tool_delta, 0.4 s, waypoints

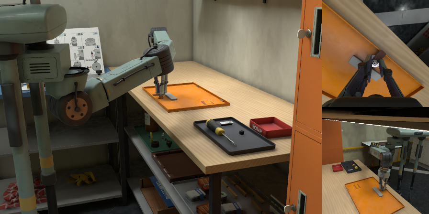R -12 437 1734, 1 100 0, -84 0 54, 18. Base. Camera 482, -1 29 96, 100 2 0

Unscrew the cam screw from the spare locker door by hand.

R499499500500501602500
